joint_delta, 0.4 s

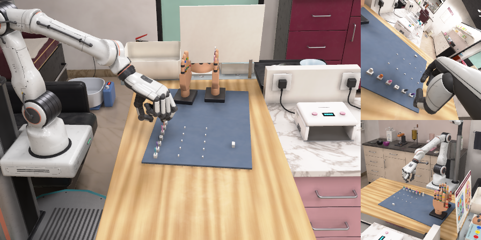R joints 14 -19 127 -13 35 -15, 523 -109 112, 6 -14 -99, 99 -13 8, 11, tips 24 44 155, 25 90 157, 9 62 105, -14 57 94, -31 55 85. Torso joints 336. Base. Camera 714 -1308 823, -8 86 -50, 100 8 -2

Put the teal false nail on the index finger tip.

R577534532593394391499t500500500i500499500m500500500r500500500l501500500 B500500500
